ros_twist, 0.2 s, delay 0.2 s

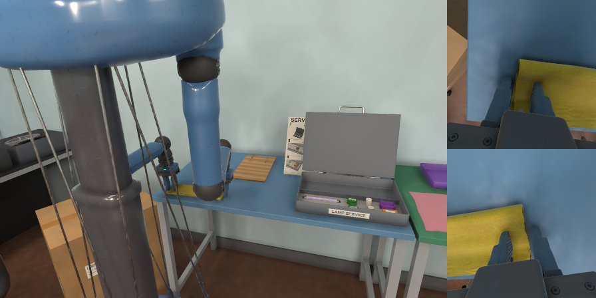R 388 -131 14, 0 8 -100, 3 -100 -8, 30. L 382 120 14, 0 -8 -100, 3 -100 8, 30. Base. Camera -648 -550 647, 87 33 -35, 34 -94 -6

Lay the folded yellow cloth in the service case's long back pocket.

right_twist: {linear: {x: 0.000, y: 0.000, z: 0.000}, angular: {x: 0.00, y: 0.00, z: 0.00}}
right_gripper: {position: 0.000}
left_twist: {linear: {x: 0.000, y: 0.000, z: 0.000}, angular: {x: 0.00, y: 0.00, z: 0.00}}
left_gripper: {position: 0.000}
cmd_vel: {linear: {x: 0.000, y: 0.000}, angular: {z: 0.00}}
